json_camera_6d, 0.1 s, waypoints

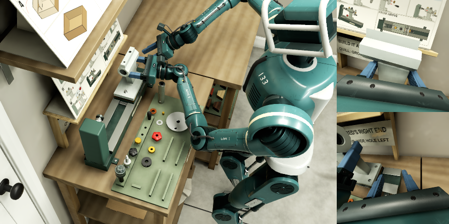R -95 -234 1654, -84 37 40, -7 -80 59, 50. L -161 -181 1538, -99 -15 3, 14 -79 60, 71. Base. Camera 1324, 4 -59 -80
{"right": {"position": [-0.095, -0.234, 1.654], "rotation": [-0.541, -0.469, -0.698, -0.067, -0.804, 0.591], "gripper": 0.050}, "left": {"position": [-0.161, -0.181, 1.538], "rotation": [0.066, -0.593, -0.803, 0.143, -0.790, 0.596], "gripper": 0.071}, "base": [0.000, 0.000, 0.000]}

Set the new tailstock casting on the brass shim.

{"right": {"position": [-0.093, -0.234, 1.652], "rotation": [-0.539, -0.469, -0.700, -0.067, -0.804, 0.590], "gripper": 0.050}, "left": {"position": [-0.159, -0.182, 1.537], "rotation": [0.080, -0.590, -0.803, 0.148, -0.790, 0.595], "gripper": 0.061}, "base": [0.000, 0.000, -0.001]}
